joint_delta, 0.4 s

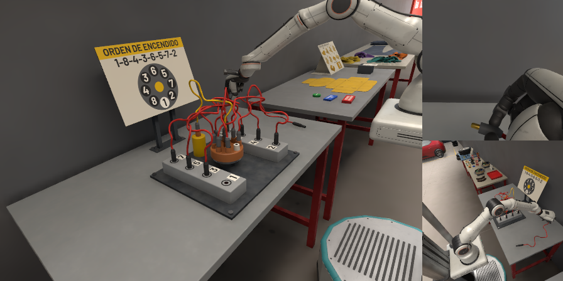R joints -8 53 73 -75 32 94, 897 41 925, 24 3 -97, 79 -58 18, 1, tips 24 50 154, 27 79 156, 9 64 88, -15 61 79, -32 60 72. Torso joints 587. Base. Camera 69 1126 1328, 61 -67 -43, -76 -65 -7

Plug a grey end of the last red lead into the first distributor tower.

R481406623456403399499t506528484i504476484m500500500r500500500l501500500 B500500500
